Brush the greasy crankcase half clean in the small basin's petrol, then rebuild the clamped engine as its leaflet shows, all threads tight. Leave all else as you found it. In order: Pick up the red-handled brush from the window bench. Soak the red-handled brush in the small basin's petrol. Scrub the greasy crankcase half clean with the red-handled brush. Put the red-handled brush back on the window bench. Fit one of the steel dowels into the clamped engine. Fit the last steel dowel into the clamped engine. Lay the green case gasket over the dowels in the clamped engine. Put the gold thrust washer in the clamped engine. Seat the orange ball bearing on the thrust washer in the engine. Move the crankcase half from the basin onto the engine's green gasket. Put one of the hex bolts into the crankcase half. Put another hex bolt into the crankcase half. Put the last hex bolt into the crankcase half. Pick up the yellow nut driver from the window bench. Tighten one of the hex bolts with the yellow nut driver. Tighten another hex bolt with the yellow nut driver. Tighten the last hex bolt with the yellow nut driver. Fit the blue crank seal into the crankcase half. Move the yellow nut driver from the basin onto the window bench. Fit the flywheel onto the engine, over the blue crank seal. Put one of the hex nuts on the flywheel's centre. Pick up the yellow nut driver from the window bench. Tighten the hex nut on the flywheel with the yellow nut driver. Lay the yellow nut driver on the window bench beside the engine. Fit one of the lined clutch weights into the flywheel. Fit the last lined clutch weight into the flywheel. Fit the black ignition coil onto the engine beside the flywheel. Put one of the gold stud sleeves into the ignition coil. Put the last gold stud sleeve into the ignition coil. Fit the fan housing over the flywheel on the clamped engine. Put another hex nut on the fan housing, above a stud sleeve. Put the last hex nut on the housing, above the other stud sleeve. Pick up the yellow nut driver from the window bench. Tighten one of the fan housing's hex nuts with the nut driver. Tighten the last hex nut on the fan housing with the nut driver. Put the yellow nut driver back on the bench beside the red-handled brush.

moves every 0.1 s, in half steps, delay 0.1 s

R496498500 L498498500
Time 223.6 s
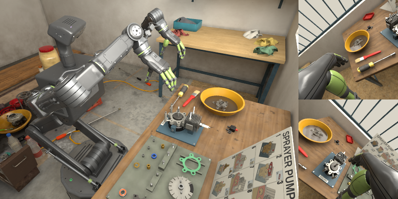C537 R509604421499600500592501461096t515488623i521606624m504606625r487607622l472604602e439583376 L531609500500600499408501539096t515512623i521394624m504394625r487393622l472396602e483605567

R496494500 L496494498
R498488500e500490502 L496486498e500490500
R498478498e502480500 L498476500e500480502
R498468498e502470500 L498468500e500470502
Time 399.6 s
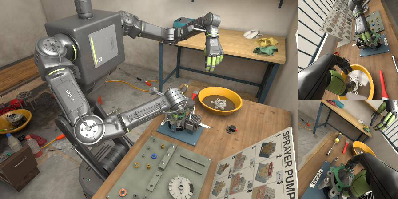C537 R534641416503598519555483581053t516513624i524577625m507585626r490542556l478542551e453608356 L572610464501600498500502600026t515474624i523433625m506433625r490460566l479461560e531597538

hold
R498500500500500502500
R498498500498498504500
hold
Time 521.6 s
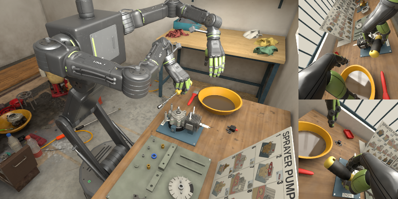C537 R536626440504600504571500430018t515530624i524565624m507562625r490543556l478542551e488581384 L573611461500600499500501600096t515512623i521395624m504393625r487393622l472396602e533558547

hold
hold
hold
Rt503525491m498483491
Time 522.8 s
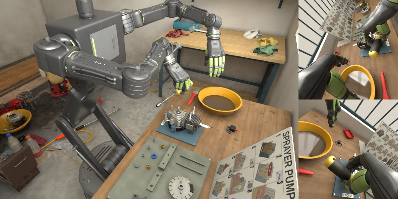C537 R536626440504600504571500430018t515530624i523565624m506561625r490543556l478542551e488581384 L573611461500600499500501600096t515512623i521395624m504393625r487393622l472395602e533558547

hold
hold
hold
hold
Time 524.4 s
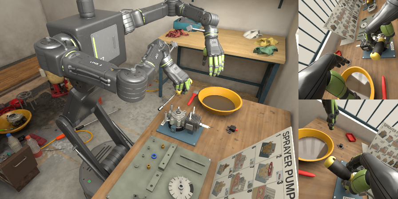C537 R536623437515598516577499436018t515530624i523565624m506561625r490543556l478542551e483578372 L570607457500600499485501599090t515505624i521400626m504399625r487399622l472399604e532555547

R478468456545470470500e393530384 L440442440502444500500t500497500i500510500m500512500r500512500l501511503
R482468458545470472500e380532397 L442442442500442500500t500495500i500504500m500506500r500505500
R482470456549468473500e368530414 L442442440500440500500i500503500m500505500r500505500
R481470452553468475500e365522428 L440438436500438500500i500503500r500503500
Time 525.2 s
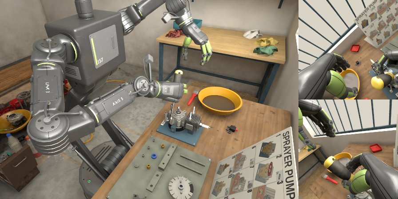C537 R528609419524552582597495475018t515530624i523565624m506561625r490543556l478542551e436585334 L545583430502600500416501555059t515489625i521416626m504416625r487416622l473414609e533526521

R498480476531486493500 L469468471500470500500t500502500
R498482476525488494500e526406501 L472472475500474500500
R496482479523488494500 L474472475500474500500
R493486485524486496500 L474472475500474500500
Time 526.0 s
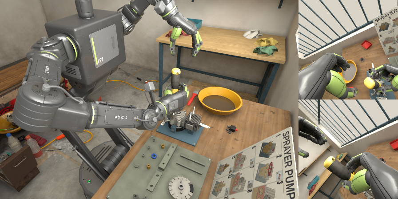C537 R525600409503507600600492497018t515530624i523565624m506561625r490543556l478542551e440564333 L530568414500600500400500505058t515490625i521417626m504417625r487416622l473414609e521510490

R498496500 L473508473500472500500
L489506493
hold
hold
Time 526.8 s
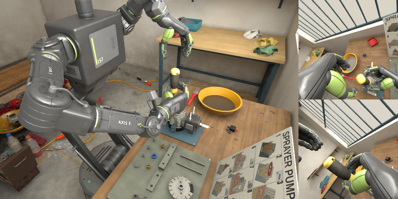C537 R524598407498498600600491502018t515530624i523565624m506561624r490543556l478542551e441565334 L523567407500600500402500482058t515490625i521417626m504417625r487416622l473414609e515509477

L494546481506500497500
L499550494
L502550502500500498500e522534482
L501546508
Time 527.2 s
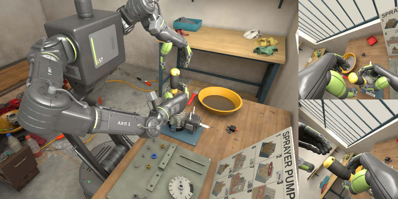C537 R524598406498498600600491502018t515530624i523565624m506561624r490543556l478542551e441565334 L522577402503600505402503482058t515490625i521417626m504417625r487416622l473414609e514513469

L499528506
hold
hold
hold
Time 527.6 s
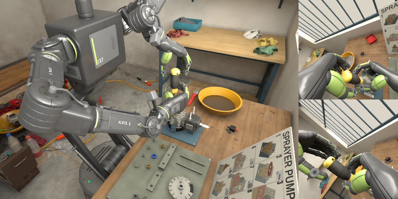C537 R524598407498498600600491502018t515530624i523565624m506561624r490543556l478542551e441565334 L522584403503600504402504482058t515490625i521417626m504417625r487416622l473414609e517517468

hold
hold
L501498506
L501498508
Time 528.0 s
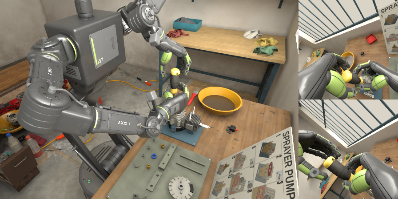C537 R524598407498498600600491502018t515530624i523565624m506561624r490543556l478542551e441565334 L522584403503600504402504482058t515490625i521417626m504417625r487416622l473414609e517517468

hold
hold
Lt500497500i500503500m500504500r500504500l500503500
Lt500496500i500504500m500505500r500505500l500505500
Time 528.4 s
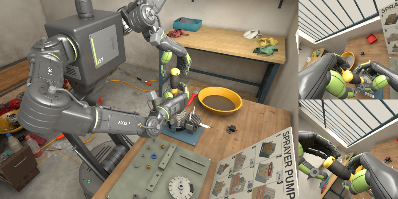C537 R524598407498498600600491502018t515530624i523565624m506561624r490543556l478542551e441565334 L523584403503600504402504482058t515490625i521417626m504417625r487416622l473414609e517517468

Lt500496500i500504500m500505500r500505500l500505500
Lt500496500i500505500m500505500r500505500l500504500
Lt500496500i500505500m499505500r500505500l500505500
Lt500496500i500506500m499505500r500505500l500505500
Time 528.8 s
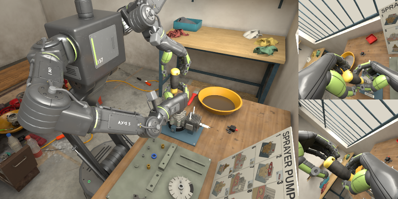C537 R524598407498498600600491502018t515530624i523565624m506561624r490543556l478542551e441565334 L523584403503600504402504482048t515485625i521422626m505423626r488422622l473420609e517517468

Lt500495500i500506500m500505500r500505500l500505500
Lt500495500i500506500m500505500r500505500l500505500
Lt500495500i500507500m500506500r500505500l500505500
Lt500495500i500507500m500506500r500505500l500505500
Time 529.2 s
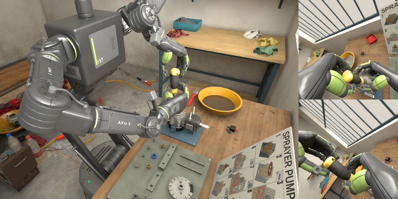C537 R524598407498498600600491502018t515530624i523564624m506561624r490543556l478542551e441565334 L523584403503600504402504482035t515480625i521430626m504430626r488429622l473427609e517517468

Lt500495500i500502500m500506500r500505500l500505500
Lt500494500m500506500r500505500l500505500
Lt500494499m500503499r500505500l500505500
Lt500494499m500500499r500506500l500505500
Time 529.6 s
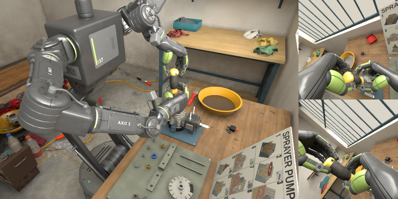C537 R524598407498498600600491502017t513530624i523563624m506561624r490543556l478542551e441565334 L523584403503600505402504482024t515474625i521434626m504436626r488435622l472433609e517517468

Lt501488497i500509498m500506498r500506500l500506500
Lt502474490i500517494m501511496
Lt504465484i499522492m501515494
Lt503472488i499516494m501514494
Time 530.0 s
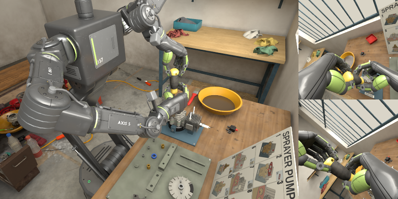C537 R524598407498498600600491502018t513530624i523563624m506561624r490543556l478542551e441565334 L523584403503600505402504482019t515470624i521436625m503435626r488442622l472440609e517517468

Lt503474490i499515495m501516494
Lt504471488i499517494m502518493
Lt505468485i499519493m502519492
Lt504471487i499515494m501516493
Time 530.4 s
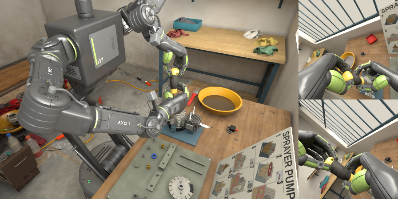C537 R524598407498499600600491502018t514529624i523564624m506560624r490543556l478542551e441565334 L523583403504600505402504482017t515467623i521438625m503434627r488443622l472441609e517517468

Lt502488496i499505498m500508497
Lt500502501i499496501m500500499r500499500l500499500
Lt501504500i500493501m501498499r500497500l500497500
Lt501506500i500492501m500496500r500495500l500495500
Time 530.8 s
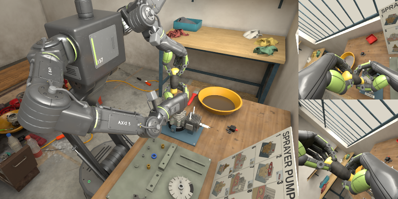C537 R524598407498499600600492502018t514529624i523564624m505560624r490543556l478542551e441565334 L522583403504600505402504483015t514467623i521441624m502432627r488443622l472441609e517517468

Lt501514500i500483501m501490499r500482500l500487501
Lt500512501i500482501
Lm501496499l501490500
Li500499500m500501499l500493499
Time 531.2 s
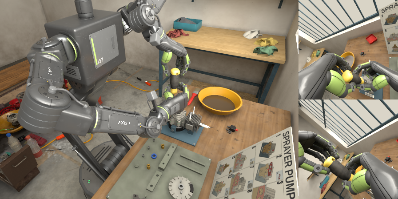C537 R524598407498499600600491502017t514530624i523564624m505560624r490543556l478542551e441565334 L522584403503600505402504482036t515477624i521428625m503425626r487430622l472431610e517517468

Li500504500
Lm500502500
hold
hold
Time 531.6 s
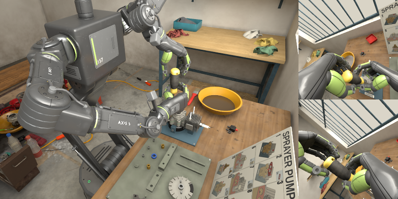C537 R524598407498498600600491502017t514529624i523564624m506560624r490543556l478542551e441565334 L523584403503600505402504482043t515482624i521424625m504424625r488424622l472422609e517517468

L499498506
L499500510
hold
hold
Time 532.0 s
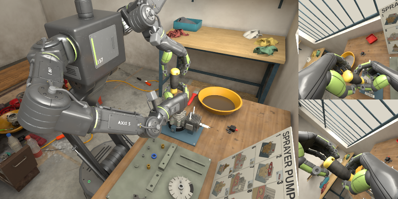C537 R524598407498498600600491502017t514529624i523564624m506560624r490543556l478542551e441565334 L523584404503600505402504482042t515482624i521425625m504425625r488424622l472422609e518517469

hold
hold
hold
hold
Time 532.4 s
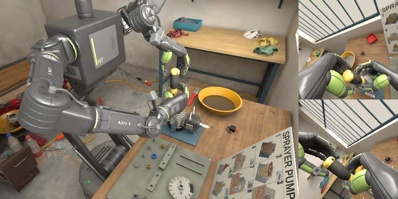C537 R524598407498498600600491502017t514529624i523564624m506560624r490543556l478542551e441565334 L523584404503600504402504482042t515482624i521425625m504425625r488424622l472422609e518517469

hold
hold
Lt500495500i500505500m500505500r500505500l500505500
hold
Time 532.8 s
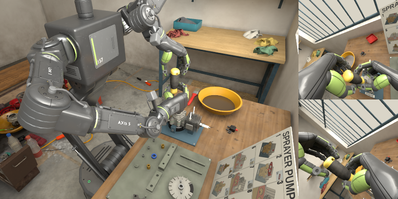C537 R524598407498498600600491502017t514529624i523564624m506560624r490543556l478542551e441565334 L523584404503600504402504482042t515482624i521425625m504425625r488424622l472422609e518517469

Lt500496500i500505500m500505500r500506500l500505500
Lt500496500i500505500m500505500r500506500l500505500
Lt500496500i500505500m500505500r500506500l500505500
Lt500496500i499500500m500506500r500506500l500505500
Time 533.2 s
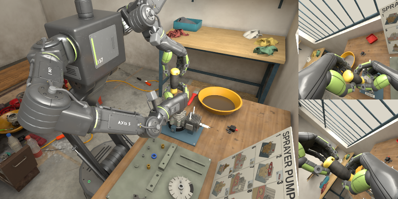C537 R524598407498498600600491502017t514529624i523564624m506560624r490543556l478542551e441565334 L523584404503600504402504482030t515476624i521431625m504431625r488431622l472428609e518517469

Lt500496500m500506500r500506500l501505500
Rt504526491m500486494 Lt500496500i500499500m500506500r500506500l501506500
Lt500498500m500507499r500506500l500505500
Lt500501500m500508499r500506500l500505500
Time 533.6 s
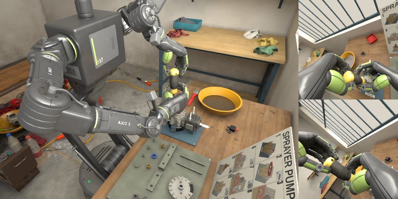C537 R524599407498498600600491502017t513529624i523563624m506560624r490543556l478542551e441565334 L523584404503600505402504482024t515473625i521431625m504436626r488439622l473435609e518516469

Lm501508499r500506500l500505500
Lm501508499r500506500l500505500
Lm501509499l500506500
Rt506526491m499486493 Lm500509498l500505500
